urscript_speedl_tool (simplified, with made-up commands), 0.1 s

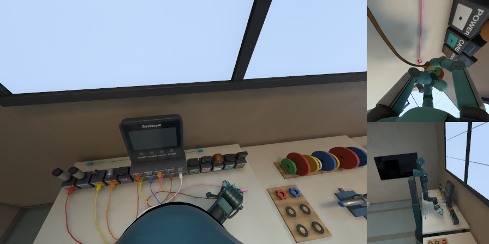R 264 736 211, 49 68 55, 42 -73 54, 25, tips 0 30 107, 12 7 148, -17 10 152. Base. Head -8 45. Camera 805, 0 71 70, 100 0 0

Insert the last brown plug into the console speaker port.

speedl(in_tool([-0.095, 0.059, 0.063, 0.12, 0.41, -0.59]), a=5)
rq_move(238)
set_thumb([0.000, 0.000, 0.000])
set_index([0.000, 0.000, 0.000])
set_middle([0.000, 0.000, 0.000])
set_base([0.000, 0.000, 0.00])
set_head([0.00, 0.00])
